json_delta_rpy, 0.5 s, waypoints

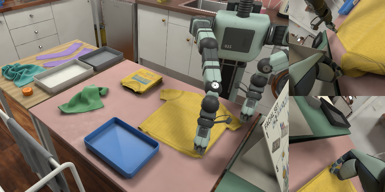R 713 -53 815, -1 1 -100, 100 -6 -1, 0, tips 13 30 103, 14 42 104, 6 38 53, -8 36 46. L 479 92 832, 0 0 -100, -99 15 0, 0, tips 12 -33 103, 14 -44 104, 6 -38 53, -8 -36 47. Base. Camera 1346 -63 1534, -75 -28 -59, -35 94 0

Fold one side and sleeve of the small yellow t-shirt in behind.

{"right": {"position": {"x": 1.2, "y": -4.8, "z": 17.4}, "rotation": {"roll": 4.3, "pitch": -0.2, "yaw": 0.0}, "thumb": {"thumb_x": 5.0, "thumb_y": 33.0, "thumb_z": -18.0}, "index": {"index_x": 7.0, "index_y": -28.1, "index_z": -19.0}, "middle": {"middle_x": 0.0, "middle_y": 0.0, "middle_z": -0.1}, "ring": {"ring_x": 0.0, "ring_y": 0.0, "ring_z": -0.1}}, "left": {"position": {"x": -3.4, "y": -6.7, "z": 32.5}, "rotation": {"roll": -0.1, "pitch": 0.0, "yaw": -0.9}, "thumb": {"thumb_x": 5.3, "thumb_y": -32.1, "thumb_z": -19.1}, "index": {"index_x": 5.8, "index_y": 28.5, "index_z": -18.9}, "middle": {"middle_x": 0.0, "middle_y": 0.0, "middle_z": -0.1}, "ring": {"ring_x": 0.0, "ring_y": 0.4, "ring_z": 0.5}}, "base": {"forward": -0.1, "left": 0.0, "turn_left": 0.0}}
